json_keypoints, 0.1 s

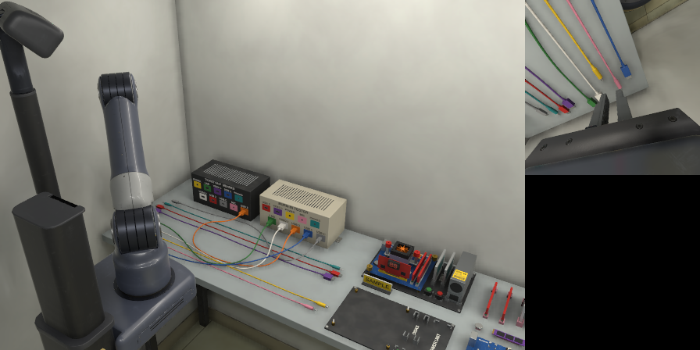R 332 343 877, 5 25 -97, -98 20 0, 16. Base. Camera -652 -841 1825, 74 47 -48, 54 -84 -1
{"arm": {"points": [326.0, 313.5, 992.7, 349.9, 339.6, 876.7, 314.9, 346.9, 876.7]}, "base": [0.0, 0.0, 0.000]}

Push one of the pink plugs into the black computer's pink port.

{"arm": {"points": [323.6, 330.5, 982.1, 343.1, 360.0, 866.1, 307.4, 361.7, 866.0]}, "base": [-0.1, 0.0, 0.000]}
